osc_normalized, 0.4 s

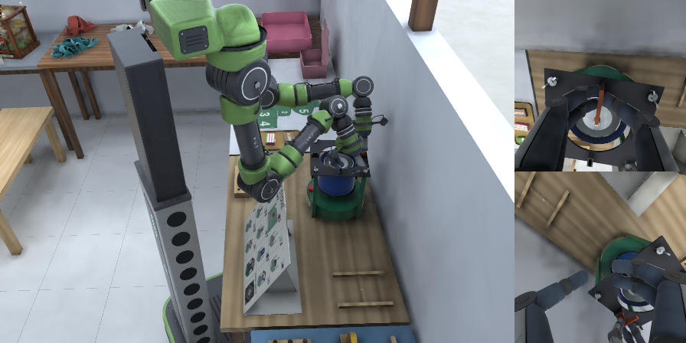R 470 -179 312, 0 0 -100, -37 93 0, 30, tips 0 -24 129, 12 23 131, -12 23 131. L 619 -74 281, 11 1 -99, -45 -89 -6, 1, tips 0 10 144, 12 -8 146, -12 -9 146. Base. Camera -277 -1128 1327, 31 70 -65, 90 -43 -4

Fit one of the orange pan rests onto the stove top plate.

[0.000, 0.000, 0.000, 0.000, 0.000, 0.000, 0.52, 0.000, 0.000, 0.000, 0.000, 0.000, 0.000, 0.000, 0.000, 0.000, -0.001, 0.000, -0.016, 0.000, 0.000, 0.000, 0.90, 0.000, 0.064, 0.018, 0.000, -0.062, 0.019, 0.000, -0.068, 0.025, 0.000, 0.000, 0.000]
